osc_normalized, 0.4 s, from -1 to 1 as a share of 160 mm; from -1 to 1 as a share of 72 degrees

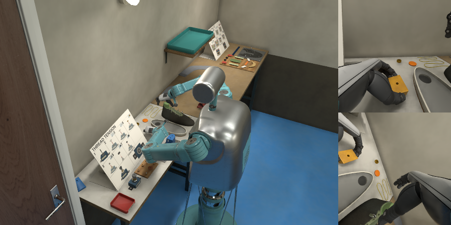R 497 -343 168, 7 -45 -89, 99 15 0, 91, tips 15 -6 125, 22 100 126, 4 100 126. L 514 -183 31, 10 -68 -73, -99 -15 0, 48, tips 14 -16 124, 21 -79 125, 4 -79 125. Base. Camera -251 1302 1405, 32 -74 -59, -91 -41 2

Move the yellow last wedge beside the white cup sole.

[0.000, 0.000, 0.000, 0.000, 0.000, 0.000, -0.89, 0.000, 0.000, 0.000, 0.000, 0.000, 0.000, 0.000, 0.000, 0.000, 0.000, -0.002, -0.020, 0.000, 0.000, 0.000, 0.31, 0.000, 0.000, 0.000, 0.000, 0.000, 0.000, 0.000, 0.000, 0.000, 0.000, 0.000, 0.000]
